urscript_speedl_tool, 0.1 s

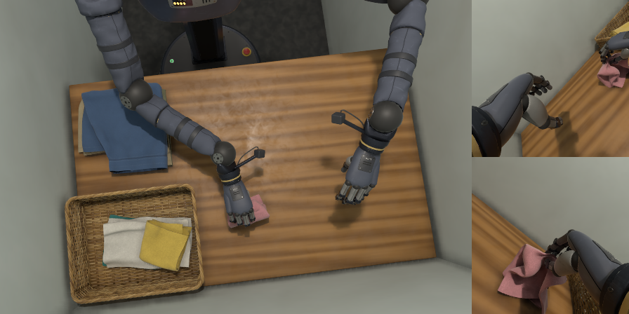R 40 1071 -78, 17 84 -51, 26 -54 -80, 7, tips 14 40 123, 21 61 126, 4 62 126, -13 55 122, -28 56 109. L 292 931 18, -8 95 -30, 25 31 92, 69, tips 15 -5 124, 21 -89 125, 4 -89 125, -13 -89 122, -28 -91 109. Base. Camera 1169, 0 100 10, 100 0 0

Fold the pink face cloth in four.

speedl(in_tool([0.000, 0.016, -0.019, -0.07, -0.02, -0.02]), a=5) # right
rq_move(255) # right
set_thumb([0.000, 0.000, 0.000]) # right
set_index([0.000, 0.000, 0.000]) # right
set_middle([0.000, 0.000, 0.000]) # right
set_ring([0.000, 0.000, 0.000]) # right
set_little([0.000, 0.000, 0.000]) # right
speedl(in_tool([0.000, 0.000, 0.000, 0.00, 0.00, 0.00]), a=5) # left
rq_move(70) # left
set_thumb([0.000, 0.000, 0.000]) # left
set_index([0.000, 0.000, 0.000]) # left
set_middle([0.000, 0.000, 0.000]) # left
set_ring([0.000, 0.000, 0.000]) # left
set_little([0.000, 0.000, 0.000]) # left
set_base([0.000, 0.000, 0.00])
